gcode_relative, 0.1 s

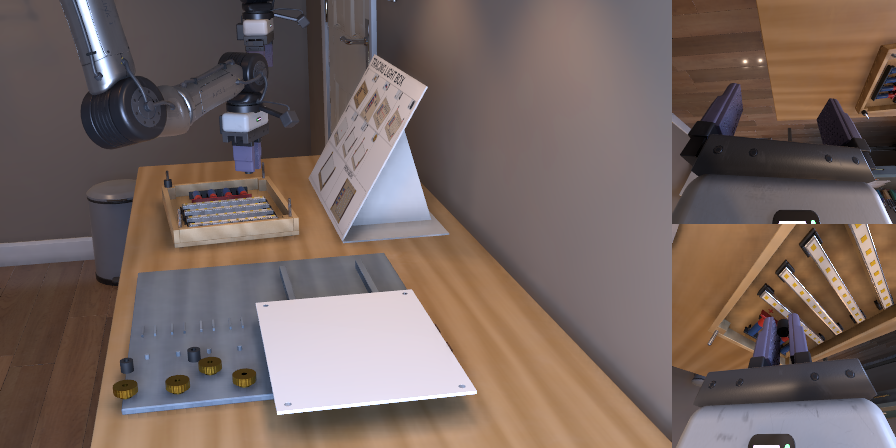R 259 21 99, 0 -1 -100, -25 -97 1, 15. L 223 405 230, 0 0 -100, 0 -100 0, 94. Base. Camera 595 -1625 521, -10 95 -31, 100 9 -3

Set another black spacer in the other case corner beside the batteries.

T1 G91 G1 X0.5 Y23.2 Z0.2 A0.0 B0.0 C0.0 S0.3
